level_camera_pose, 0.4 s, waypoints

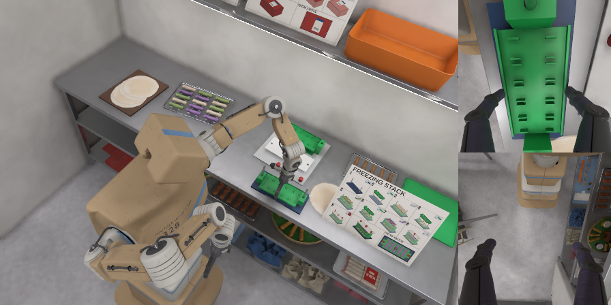R 67 1172 461, 0 100 0, 53 0 85, 126, tips 0 -74 146, 0 74 147. L 381 1379 898, 1 100 0, 53 0 85, 99, tips 0 59 147, 0 -57 147. Base. Camera 1414, 7 78 62, 100 -9 0
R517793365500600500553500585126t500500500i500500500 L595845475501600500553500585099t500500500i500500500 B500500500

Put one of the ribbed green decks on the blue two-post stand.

L595846475501600499553500585085t500499500i500502500
